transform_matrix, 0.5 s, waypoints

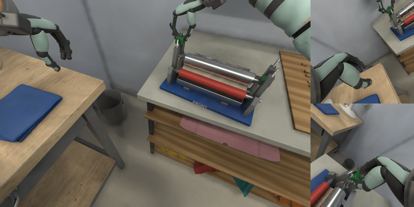R 692 -83 177, 0 0 -100, 52 86 0, 20, tips 13 22 104, 17 54 105, 4 55 104. L 519 221 203, 0 0 -100, -99 10 0, 31, tips 13 -17 104, 18 -61 105, 3 -61 105. Base. Head 0 34. Camera 233 1 401, 62 0 -78, 0 -100 0
right matrix: -0.857 0.515 0.001 0.692 0.515 0.857 -0.002 -0.083 -0.002 -0.001 -1.000 0.177; gripper: 0.020; thumb: 0.013 0.022 0.104; index: 0.017 0.054 0.105; middle: 0.004 0.055 0.104
left matrix: -0.104 -0.995 0.002 0.519 -0.995 0.104 -0.001 0.221 0.001 -0.002 -1.000 0.203; gripper: 0.031; thumb: 0.013 -0.017 0.104; index: 0.018 -0.061 0.105; middle: 0.003 -0.061 0.105
base: 0.000 0.000 0.000
head: 0.000 0.601

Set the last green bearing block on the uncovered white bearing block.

right matrix: -0.849 0.528 -0.030 0.692 0.527 0.849 0.027 -0.082 0.040 0.007 -0.999 0.164; gripper: 0.005; thumb: 0.015 0.042 0.097; index: 0.017 0.039 0.100; middle: 0.004 0.049 0.102
left thumb: 0.012 -0.017 0.104; index: 0.018 -0.062 0.105
base: 0.000 0.000 0.001
